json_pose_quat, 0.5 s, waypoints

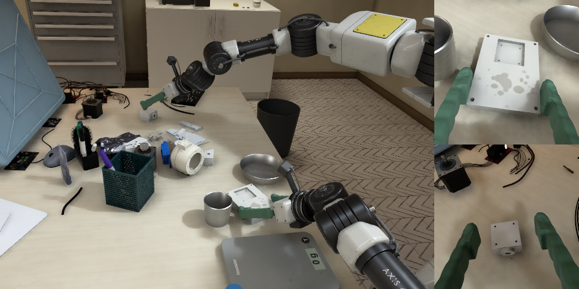R 797 -792 75, 59 -56 -58, -69 -72 0, 74. L 547 -227 25, 31 -75 -59, -92 -38 -1, 90. Camera 818 471 623, -18 -85 -50, -98 18 6
{"right": {"position": [0.797, -0.792, 0.075], "rotation": [0.169, 0.825, -0.333, 0.424], "gripper": 0.074}, "left": {"position": [0.547, -0.227, 0.025], "rotation": [0.251, 0.739, -0.497, 0.379], "gripper": 0.090}}

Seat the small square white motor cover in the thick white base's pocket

{"right": {"position": [0.818, -0.804, 0.037], "rotation": [0.168, 0.827, -0.334, 0.420]}, "left": {"gripper": 0.080}}
